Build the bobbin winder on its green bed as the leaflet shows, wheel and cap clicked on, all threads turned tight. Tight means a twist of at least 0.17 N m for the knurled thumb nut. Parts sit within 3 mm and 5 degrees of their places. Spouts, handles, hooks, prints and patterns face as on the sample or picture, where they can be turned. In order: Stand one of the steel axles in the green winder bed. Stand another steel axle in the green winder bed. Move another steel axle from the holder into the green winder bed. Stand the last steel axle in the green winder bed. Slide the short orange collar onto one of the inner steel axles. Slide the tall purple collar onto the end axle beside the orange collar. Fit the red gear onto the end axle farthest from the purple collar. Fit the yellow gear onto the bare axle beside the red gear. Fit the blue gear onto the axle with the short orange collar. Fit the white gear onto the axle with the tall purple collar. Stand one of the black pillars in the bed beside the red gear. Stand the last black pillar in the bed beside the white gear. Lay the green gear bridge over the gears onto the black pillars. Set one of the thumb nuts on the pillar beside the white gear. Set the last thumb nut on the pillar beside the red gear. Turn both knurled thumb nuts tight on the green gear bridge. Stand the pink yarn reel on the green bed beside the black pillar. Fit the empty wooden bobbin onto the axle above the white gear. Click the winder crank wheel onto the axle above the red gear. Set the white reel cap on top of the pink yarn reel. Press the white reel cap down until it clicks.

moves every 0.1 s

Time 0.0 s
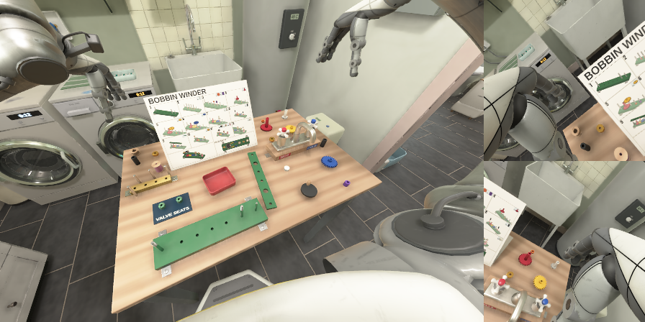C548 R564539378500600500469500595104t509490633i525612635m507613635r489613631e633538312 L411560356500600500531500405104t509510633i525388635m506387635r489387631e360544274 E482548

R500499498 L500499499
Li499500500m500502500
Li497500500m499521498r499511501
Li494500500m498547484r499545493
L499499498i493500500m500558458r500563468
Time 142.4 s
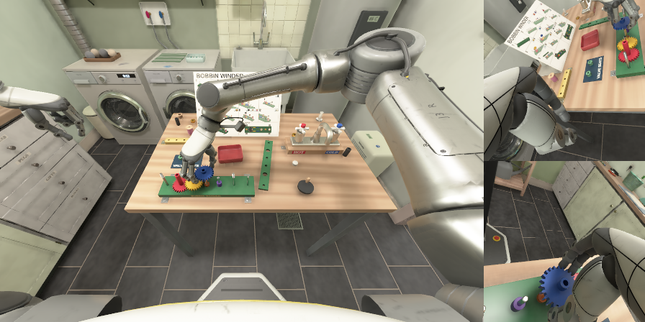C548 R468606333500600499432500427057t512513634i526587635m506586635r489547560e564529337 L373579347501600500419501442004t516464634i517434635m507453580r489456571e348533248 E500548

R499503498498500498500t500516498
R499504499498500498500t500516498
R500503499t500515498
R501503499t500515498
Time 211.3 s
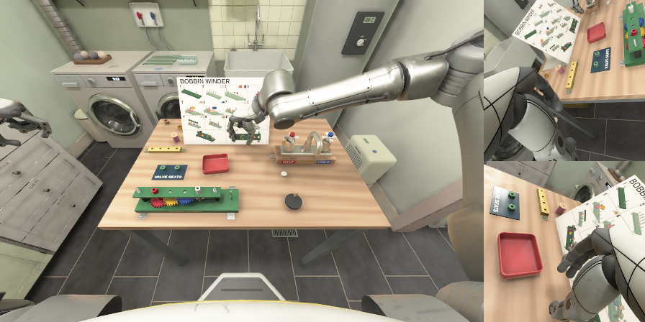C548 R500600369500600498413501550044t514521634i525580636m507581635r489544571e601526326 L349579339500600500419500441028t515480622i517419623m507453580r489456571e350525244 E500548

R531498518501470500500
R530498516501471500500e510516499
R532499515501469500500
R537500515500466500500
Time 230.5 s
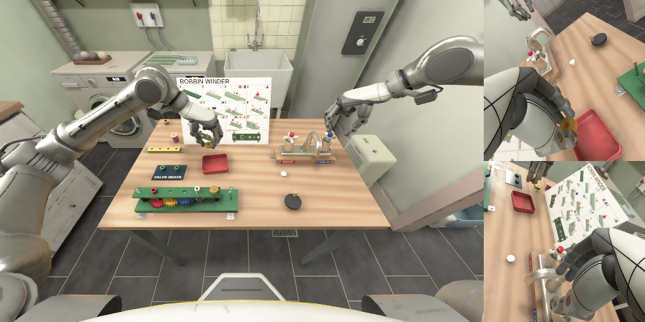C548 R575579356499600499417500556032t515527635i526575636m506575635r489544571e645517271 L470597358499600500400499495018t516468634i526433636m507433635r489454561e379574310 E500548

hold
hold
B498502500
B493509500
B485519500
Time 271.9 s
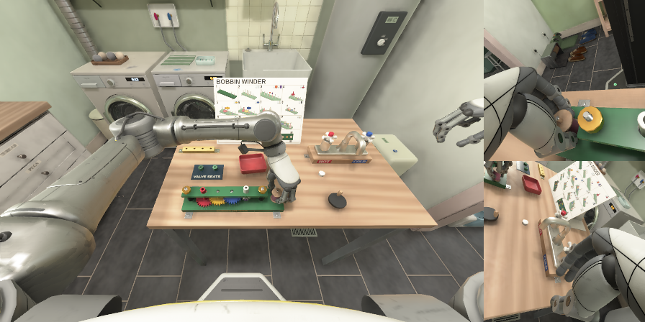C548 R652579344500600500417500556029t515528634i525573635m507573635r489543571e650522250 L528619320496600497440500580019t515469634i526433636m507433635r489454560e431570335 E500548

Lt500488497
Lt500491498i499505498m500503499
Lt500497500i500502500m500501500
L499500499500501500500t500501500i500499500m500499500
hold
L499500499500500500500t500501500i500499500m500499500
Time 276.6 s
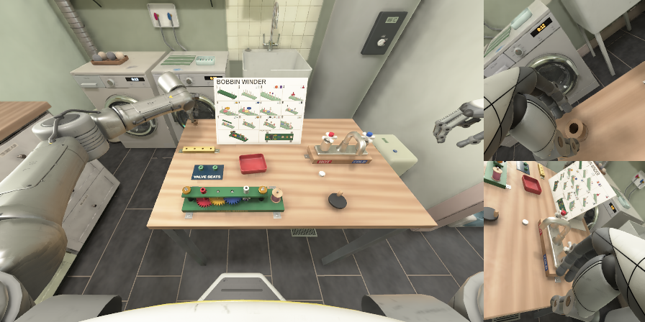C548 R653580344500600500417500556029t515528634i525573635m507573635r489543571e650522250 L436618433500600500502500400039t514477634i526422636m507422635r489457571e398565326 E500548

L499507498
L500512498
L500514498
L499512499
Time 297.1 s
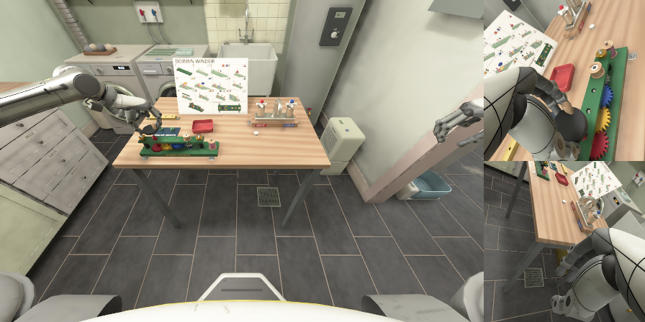C548 R653579344500600500417500556029t515528634i525573635m507573635r489543571e650521251 L407599382501600501426501433048t513482634i526418636m507418635r489454560e356546284 E500548

L497511499t500485498e501507503
L500503499t500484498e501503502
Lt500484497e501502502
Lt500484497
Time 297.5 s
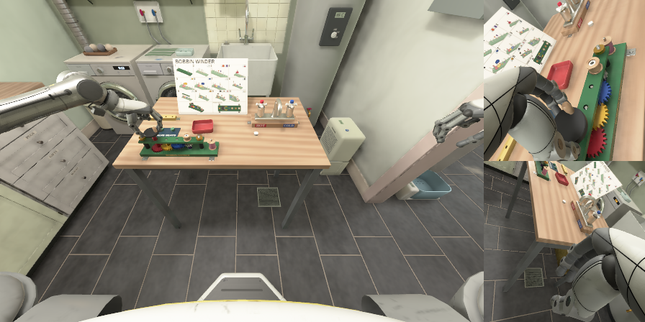C548 R653580344500600500417500556029t515528634i525573635m507573635r489543571e650522250 L407602382500600501426501432048t513482634i526418636m507418635r489454560e355549284 E500548

Lt500485497
Lt500485498
L499501501498500498500t500485498
L498502502496500496500t500485498
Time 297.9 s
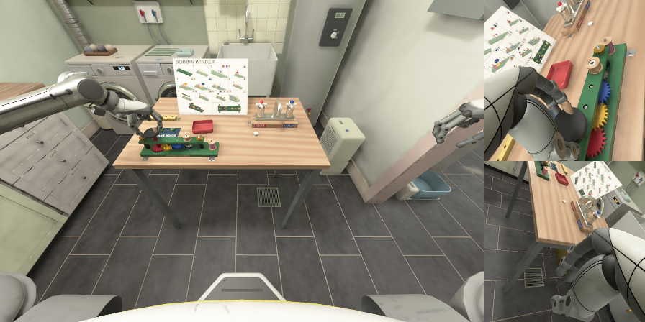C548 R653580344500600500417500556029t515528634i525573635m507573635r489543571e650522251 L407603382502600499426501432048t513482634i526418636m507418635r489454560e356549285 E500548

L499503501496500497500t500484498
L499503500t500484498
L499503499500500500500t500485498
L499503498t500485497
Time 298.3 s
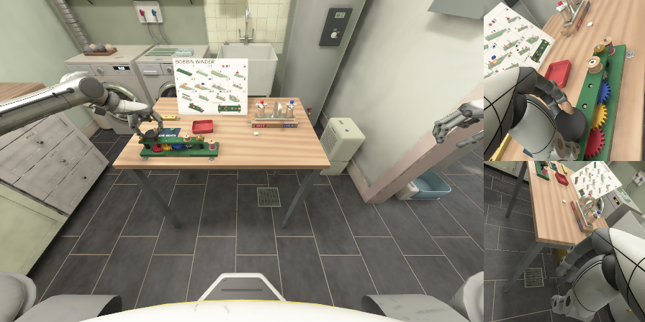C548 R653580344500600500417500556029t515528634i525573635m507573635r489543571e650522250 L407604382504600496426500432048t513482634i526418636m507418635r489454560e356551286 E500548

L500502498t500485497
Lt500485497
Lt500485498
Lt500485498
L499500499t500485498
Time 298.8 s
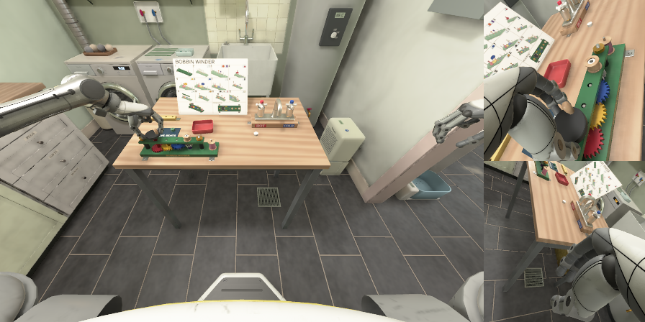C548 R653580344500600500417500556029t515528634i525573635m507573635r489543571e650522250 L407605382504600496426500432048t513482634i526418636m507418635r489454560e356551286 E500548

L499502500501501500500t500484498
L500504500501502499500t500484498
L500504500500502499500t500485498
L500504499t500485498
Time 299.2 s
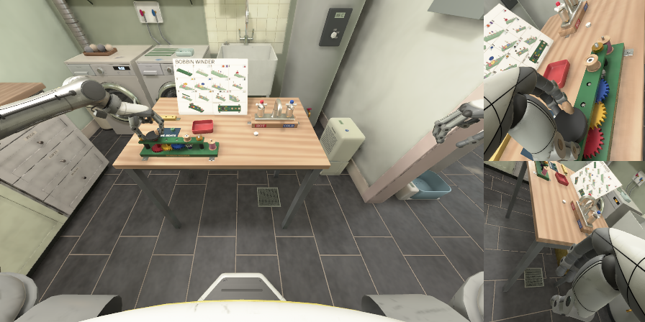C548 R653580344500600500417500556029t515528634i525573635m507573635r489543571e650522251 L407606383504600497425501434048t513482634i526418636m507418635r489454560e357552286 E500548

L500502499500501500500t500485497
Lt500485497
Lt500485497
Lt500485498
Lt500480497i499510499m500509498r500500501
Lt502467492i498516497m499515496
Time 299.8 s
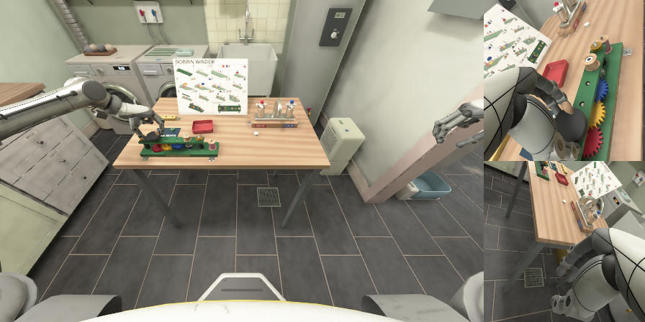C548 R653580344500600500417500556029t515528634i525573635m507573635r489543571e650522251 L407607383504600497424501435048t513482634i526418636m507418635r489454560e357552287 E500548

Lt504457486i498521495m499520493
Lt504457486i498522495
Lt504457485i498523494m500521493
L500503499t504457485r500500499
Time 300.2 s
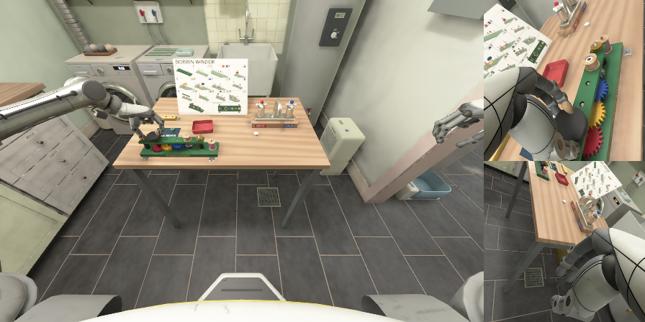C548 R653580344500600500417500556029t515528634i525573635m507573635r489543571e650522251 L407607383504600497424501435046t513481634i527418636m507419635r489454561e357552287 E500548

L500505499t504457485
L499507499t504457485
L499510499t504457485
L499512499t504457485
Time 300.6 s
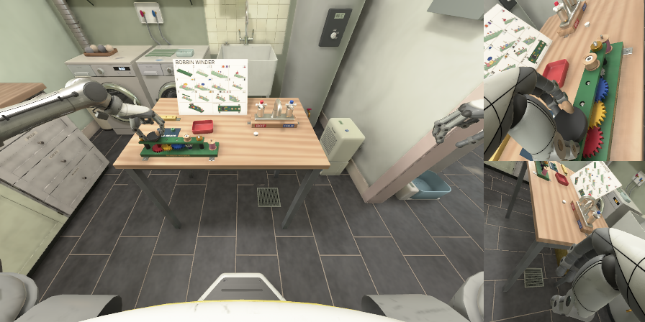C548 R653580345500600500417500556029t515528634i525573635m507573635r489543571e650522251 L407607384504600497424502435046t513481634i527419635m507419635r489454560e357553288 E500548

L499514499t505456485
L499517498t505456485
L499518498t505456485
L499518498t505456485
L499517498t505456485
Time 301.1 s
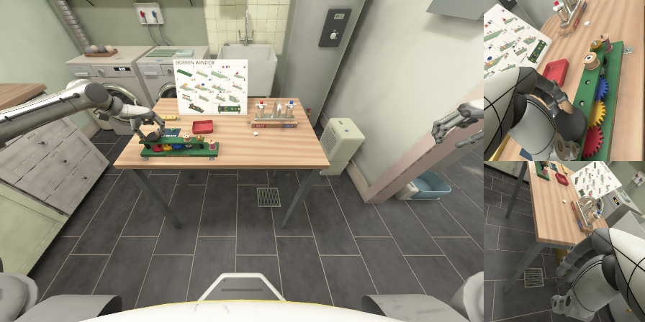C548 R653580345500600500417500556029t515528634i525573635m507573635r489543571e650522252 L407608384504600498424502434046t513482634i527419635m507420634r489454560e356554288 E500548

L499512498t505456485
L499507498t505456485
L499503498t505456485
L499500498t505456486
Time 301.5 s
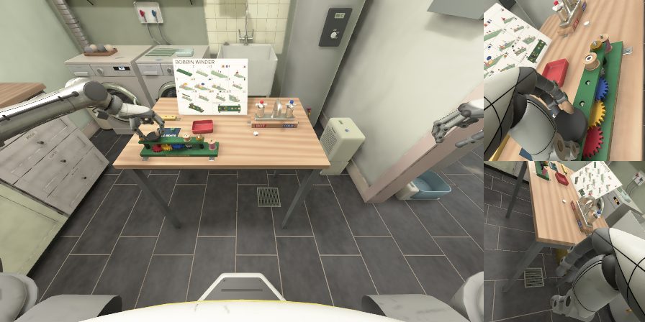C548 R653580345500600500417500556029t515528634i525573635m507573635r489543571e650522251 L407607383504600497424501435046t513481634i527419635m507420634r489454560e357553287 E500548

L499499498t505456486
Lt505456486
Lt505456486
Lt505456485
Lt503466491i497517497m499515496
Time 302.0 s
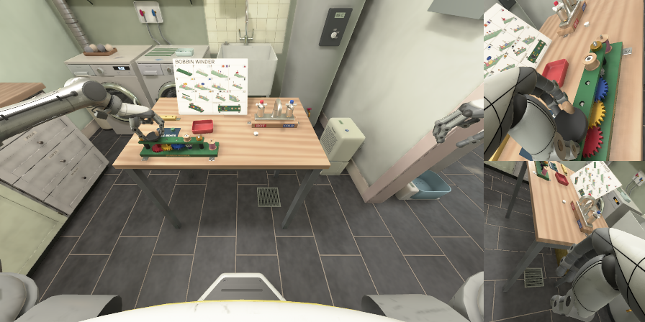C548 R653580344500600500417500556029t515528634i525573635m507573635r489543571e650522251 L407607383504600497424501435046t513481634i527419635m507419635r489454560e357553287 E500548

Lt501488498i499506499m500505499
Lt500501500i501500500m501500500
Li501500500m501500500
Lt500501500i500499500m500500499
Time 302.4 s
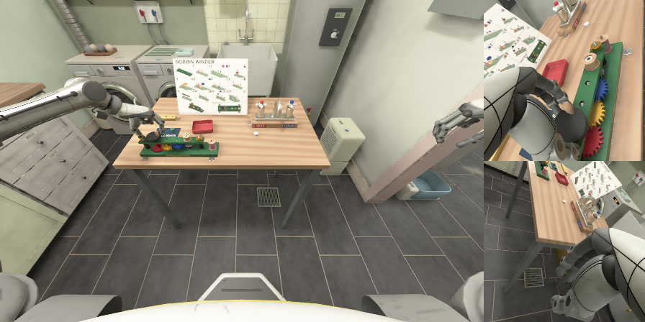C548 R653580344500600500417500556029t515528634i525573635m507573635r489543571e650522251 L407607383504600497424501435050t513484634i528417635m508418635r489454560e357553287 E500548

Lm499499500
Lt500502500i499497500m499497500
Lt499506499i499493499m500493500r500501503
Lt499507500i499492500m500492500r500501506
Lt499503500i499496500m500495500r500501506
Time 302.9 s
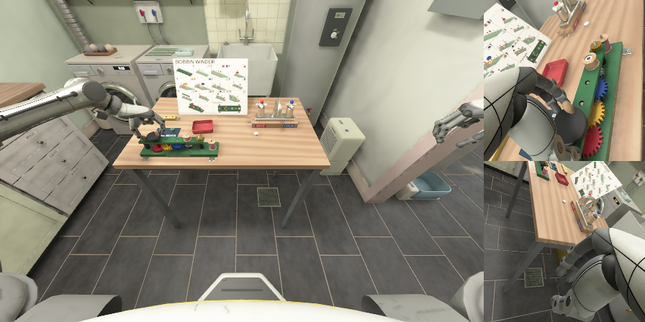C548 R653580344500600500417500556029t515528634i525573635m507573635r489543571e650522251 L407607383504600497424501435062t512489633i526411635m507411635r489455563e357553287 E500548

Lt500499500i499500500m500499500r500501506
Lt500498500m500501500r500501505
Lt500498500i500501500r500502504
L500498499
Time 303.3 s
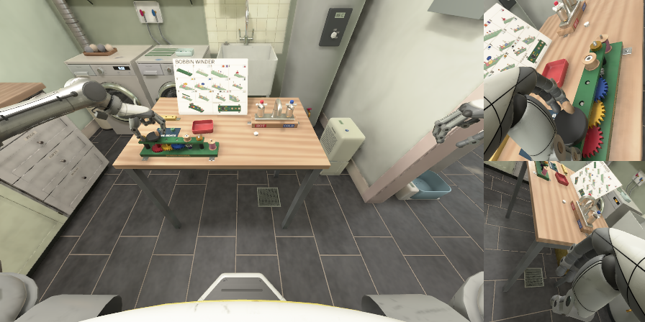C548 R653580344500600500417500556029t515528634i525573635m507573635r489543571e650522251 L407607383504600497424501435062t512488634i526410635m507410635r489456570e357553287 E500548

L500491499
L502482499r500500501
L508470499e503485504
L517461499501500501500
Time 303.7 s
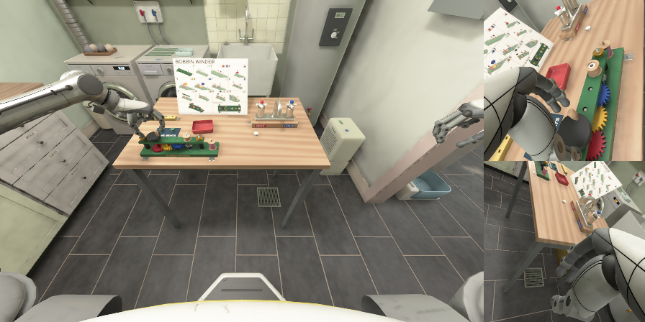C548 R653579344500600500417500556029t515528634i525573635m507573635r489543571e650522250 L409600383505600497424501435061t512488634i526411635m507410635r489457571e357549287 E500548

L531462500
L542469501
L550482501500499500500
L555491501
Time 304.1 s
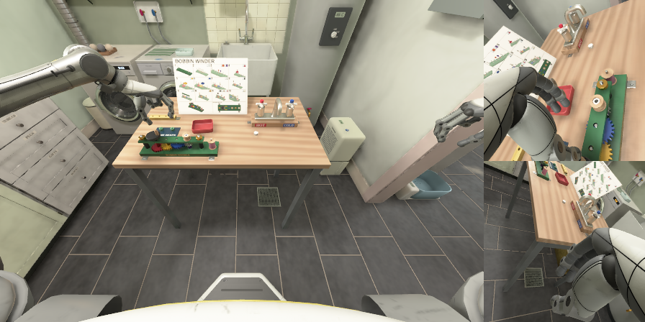C548 R653579344500600500417500556029t515528634i525573635m507573635r489543571e650522251 L424587384503600497425501434061t512488634i526411635m507410635r489457571e360545293 E500548

L556497500501500500500
L556500500501500500500
L555502502e524504529
L555504504501500500500
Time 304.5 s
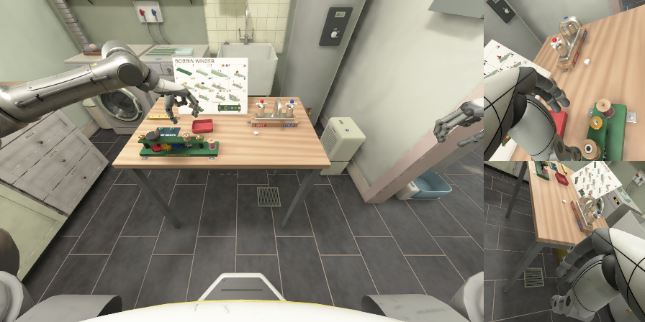C548 R653579344500600500417500556029t515528634i525573635m507573635r489543571e650522250 L448587385502600498425500434061t512488634i526411635m507410635r489457571e369547304 E500548

L554507507
L553512510501499500500
L551516513
L549518516501500500500
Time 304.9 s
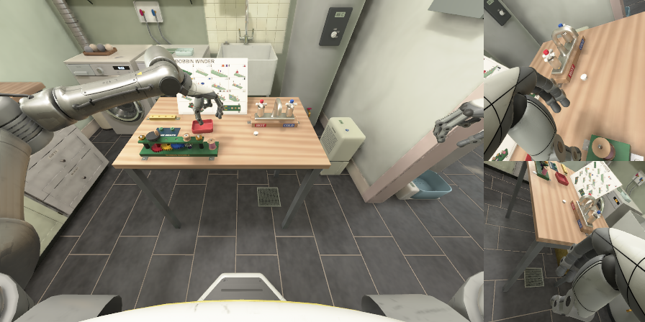C548 R653579344500600500417500556029t515528634i525573635m507573635r489543571e650522250 L470592389502600498426500433061t512488634i526411635m507410635r489457571e382551317 E500548

L546522518501500501500
L544524520
L543525521502499500500
L543526522e547515520
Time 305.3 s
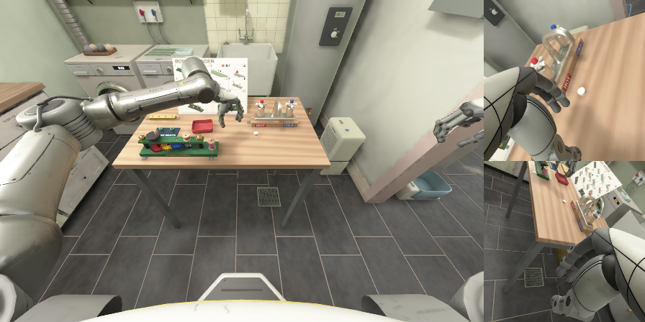C548 R653579344500600500417500556029t515528634i525573635m507573635r489543571e650522250 L490602398501600498426499433061t512488634i526411635m507410635r489457571e400558328 E500548

L543527522
L542526521502500500500
L540527520
L535526518
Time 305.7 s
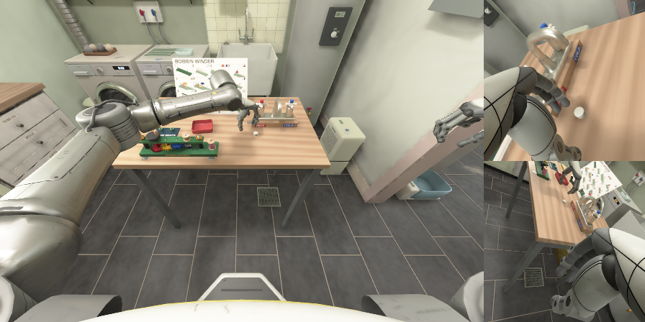C548 R653579344500600500417500556029t515528634i525573635m507573635r489543571e650522250 L508613407500600499426500433061t512488634i526411635m507410635r489457571e420563334 E500548

L525522514
L514516508
L504509504
hold
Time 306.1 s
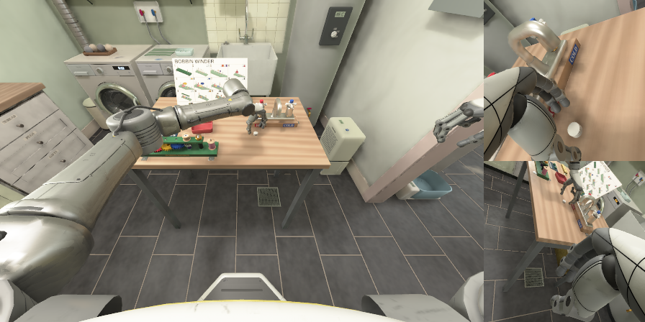C548 R652579344500600500417500556029t515528634i525573635m507573635r489543571e649521250 L515621411500600500426500433061t512488634i526411635m507410635r489457571e430567335 E500548

hold
L499499498
Lt500498500i500502500m500501500
Lt501494500i500506500m500505500
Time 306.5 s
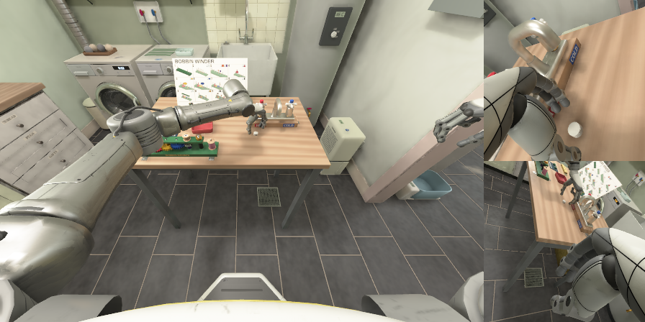C548 R652579344500600500417500556029t515528634i525573635m507573635r489543571e650521250 L515621411500600500426500433060t512487634i526411635m507411635r489457571e430568335 E500548

Lt501491500i500509500m500508500
L499499499t502490500i500510500m500510500
Lt502490500i500510500m500511500
Li500505500m500504500
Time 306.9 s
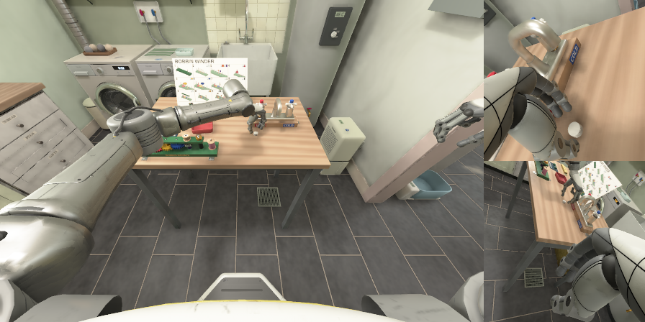C548 R652579344500600500417500556029t515528634i525573635m507573635r489543571e650521250 L515621411500600500426500433038t514477634i526422635m507421635r489457571e430568335 E500548

Lt500498500i500504500m500504500
L499501499t500499500m500503500
L499504498t500498500i499502500m500503500
L499508498t501484496i499508498m500508497r500499497
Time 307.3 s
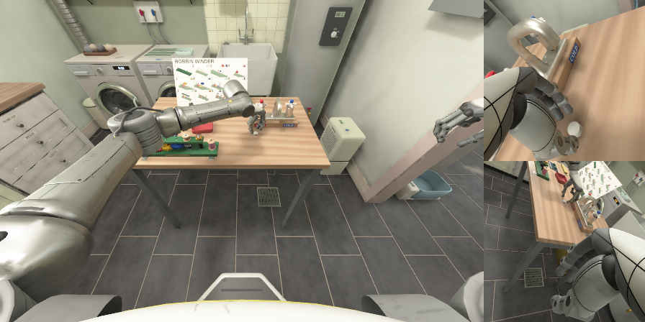C548 R652579344500600500417500556029t515528634i525573635m507573635r489543571e650522250 L515622411500600500426500433031t515473634i526426635m507426635r489457571e431568335 E500548

L500510498t500499500i500501500m500500501r501500500
L499509499t500494499i500503499m500503499r500500499
L499506499t499508502i501496501m500496502r500500502
Li500497501
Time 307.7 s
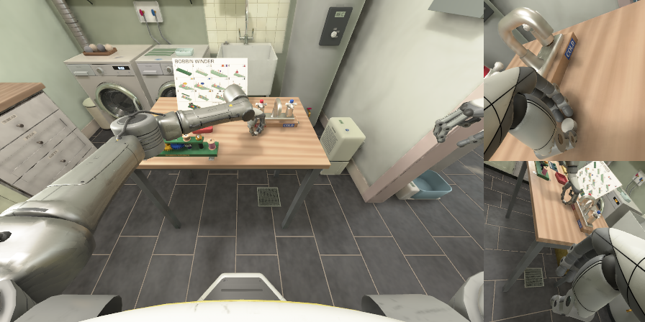C548 R652579344500600500417500556029t515528634i525573635m507573635r489543571e650522250 L516626411500600500426500433022t516467633i525430634m507429634r489456570e431570334 E500548

L499500499t499505501r500500501
Lm500499500
hold
Lt500499500i500502500m500502500
Lt501496500i500505500m500505500
Li500506500
